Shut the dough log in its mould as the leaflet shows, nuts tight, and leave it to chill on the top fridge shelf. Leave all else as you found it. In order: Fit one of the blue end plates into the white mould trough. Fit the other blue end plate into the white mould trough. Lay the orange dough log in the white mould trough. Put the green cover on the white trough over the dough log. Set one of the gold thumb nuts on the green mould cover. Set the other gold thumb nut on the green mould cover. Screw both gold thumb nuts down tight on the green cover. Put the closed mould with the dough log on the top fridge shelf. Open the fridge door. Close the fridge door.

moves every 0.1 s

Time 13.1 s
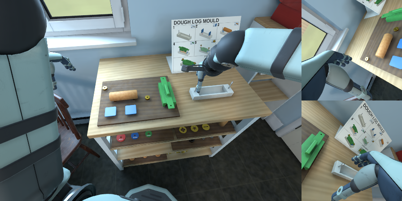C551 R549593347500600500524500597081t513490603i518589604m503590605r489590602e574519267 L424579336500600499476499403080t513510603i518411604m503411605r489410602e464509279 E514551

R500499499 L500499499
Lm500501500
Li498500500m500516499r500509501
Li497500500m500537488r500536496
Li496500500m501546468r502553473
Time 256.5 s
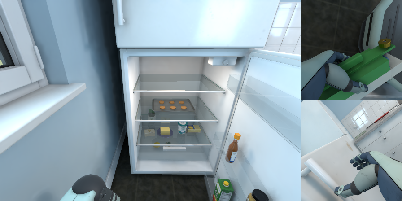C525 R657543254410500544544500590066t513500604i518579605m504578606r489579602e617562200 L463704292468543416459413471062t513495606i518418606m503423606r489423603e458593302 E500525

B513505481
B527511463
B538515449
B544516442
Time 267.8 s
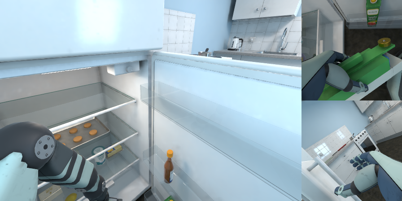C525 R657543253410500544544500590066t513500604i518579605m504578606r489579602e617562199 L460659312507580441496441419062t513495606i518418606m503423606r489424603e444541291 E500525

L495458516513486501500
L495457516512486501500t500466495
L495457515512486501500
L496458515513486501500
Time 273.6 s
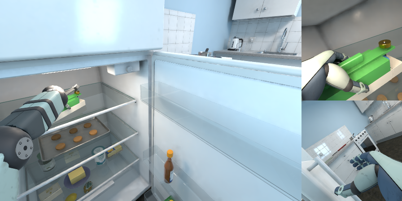C525 R657543253410500544544500590066t513500604i518579605m504578606r489579602e617562200 L390577397497583556588528463061t514497606i517421606m503425606r489426603e433546292 E500525

hold
hold
Lt499464494
hold
hold
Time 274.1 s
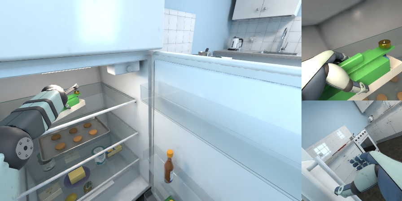C525 R657543253410500544544500590066t513500604i518579605m504578606r489579602e617562199 L390577397498584555589527462061t514497606i517421606m503425606r489426603e433546292 E500525

L500498498t498464495
hold
hold
L499499499
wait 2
L498500499500500498500
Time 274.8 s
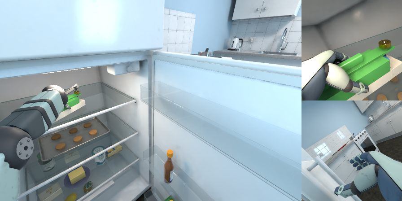C525 R657543253410500544544500590066t513500604i518579605m504578606r489579602e617562199 L390577397497583555589527463061t514497606i517421606m503425606r489426603e433546292 E500525

L497500499499500496500t497464495i501512502
L496501499499500495500
L496501499499500495500
hold
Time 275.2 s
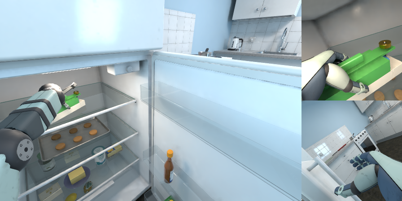C525 R657543253410500544544500590066t513500604i518579605m504578606r489579602e617562199 L389577397504584554591520463062t513497606i518419607m503425606r489426603e431548293 E500525

hold
L499499498500501500500
hold
hold
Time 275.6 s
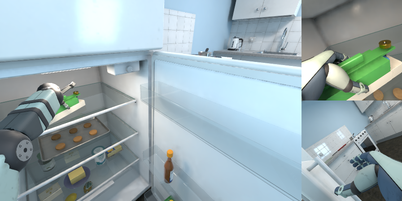C525 R657543253410500544544500590066t513500604i518579605m504578606r489579602e617562199 L389577397505584553591519462062t514497606i518419607m503425606r489426603e431549293 E500525

L499497498500500500500
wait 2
Lt496463495i500513501r501506500
L499500499t497469497i500511501m501511499r501505500
L499501499t498487500i500504501m500504500r500502500
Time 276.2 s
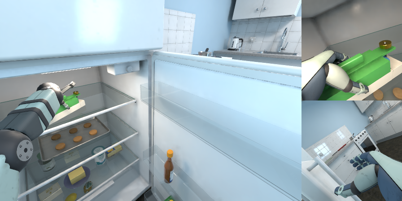C525 R657543253410500544544500590066t513500604i518579605m504578606r489579602e617562199 L389577397505585553591518462062t513498606i518421607m503425606r489426603e431549293 E500525

L500502500501500501500t501500500i500499500m500499500r499500500
Li500499500r500499500
Lt500500501m500499500r500499500
Lt499500500i500499500m500499500r500499500
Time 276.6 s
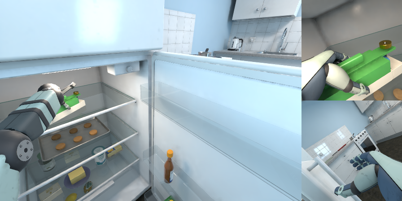C525 R657543254410500544544500590066t513500604i518579605m504578606r489579602e617562200 L389578397505584554591519463067t514500606i518417606m503423606r489425603e431549293 E500525

Lt499501500i500499500m500498500r500497500
L500499499501500503500t500505499i500498500m500493500r500492500
L501496499502500507500t500509498i500497499m500489499r501491500
L504491498504500511500i500496499m501490499r501489499
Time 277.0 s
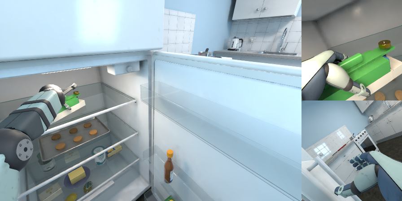C525 R657543254410500544544500590066t513500604i518579605m504578606r489579602e617562200 L389577397500584555590524463077t513506605i518414605m503416606r489417603e432547293 E500525

L505487497506500514500
L506484497506500516500t500502499
L505483496506499516500
L510485494506499514500
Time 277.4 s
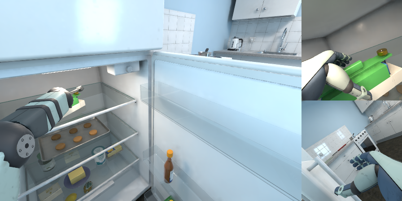C525 R657543254410500544544500590066t513500604i518579605m504578606r489579602e617562200 L391571397482577562581547466080t513510603i518411604m504411605r490410602e437542290 E500525

L518488491505500511500
L526492488503500506500
L531497485
L533500485
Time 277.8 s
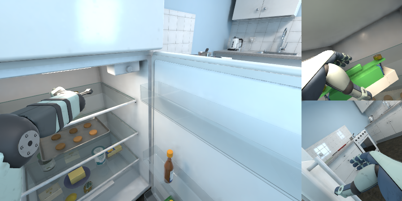C525 R657543254410500544544500590066t513500604i518579605m504578606r489579602e617562200 L401567392474571565576557468080t513510603i518411604m504410605r490410602e445535286 E500525

L534501484
L534501477t500501500
L533502468
L532502463
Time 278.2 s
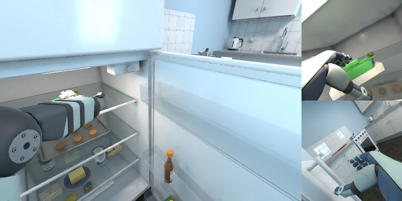C525 R657543254410500544544500590066t513500604i518579605m504578606r489579602e617562199 L417568382474571565576557468080t513511603i518411604m504410605r490410602e453528278 E500525

L531502463
L531503463
L532504462e513487476
L532504463e506489480
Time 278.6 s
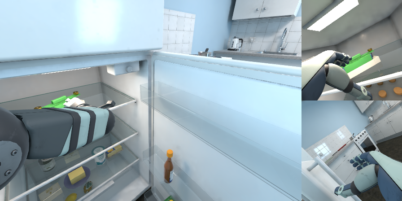C525 R657543254410500544544500590066t513500604i518579605m504578606r489579602e617562200 L431569367474571565576557468080t513511603i518411604m504410605r490410602e459521267 E500525

L531504463e502491482
L529510464499502499500e497493487
L527517464499504499500e498494489
L519527468499507499500e500497494
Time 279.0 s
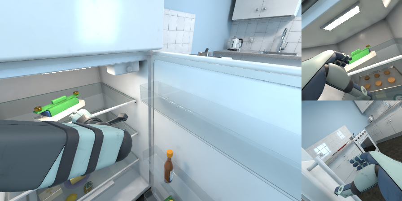C525 R657543254410500544544500590066t513500604i518579605m504578606r489579602e617562200 L444573351477571566575556466080t513511603i518411604m504410605r490410602e459518261 E500525

L510537474499510499500
L502545482499512499500
L496548487499513499500
L493548490499513499500
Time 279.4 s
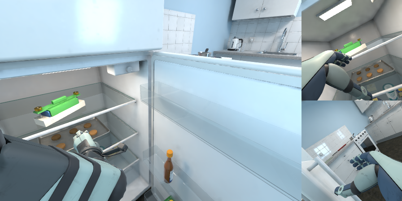C525 R657543254410500544544500590066t513500604i518579605m504578606r489579602e617562200 L446591343488572568569556453080t513511603i518411604m504410605r490410602e459520265 E500525

L492547490499513499500
L493540492499511499500
L495530494499509499500
L497517496500505499500
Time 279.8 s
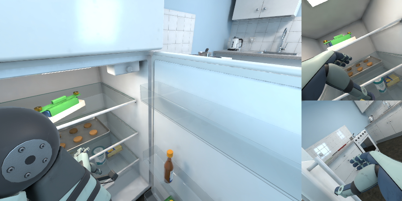C525 R657543254410500544544500590066t513500604i518579605m504578606r489579602e617562200 L444608339501573568561554441080t513511603i518411604m504410605r490410602e462528276 E500525

hold
hold
hold
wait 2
L499500500
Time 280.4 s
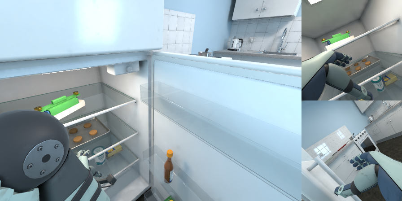C525 R657543254410500544544500590066t513500604i518579605m504578606r489579602e617562200 L444610339502573568560554441080t513511603i518411604m504410605r490410602e462529278 E500525

L498500500
hold
hold
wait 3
B499500501
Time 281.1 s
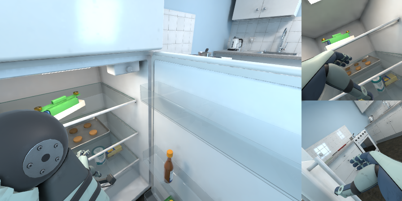C525 R657543254410500544544500590066t513500604i518579605m504578606r489579602e617562200 L444610339502573568560554441080t513511603i518411604m504410605r490410602e462530278 E500525

B494498508
B486494519
B477490532
B469486543
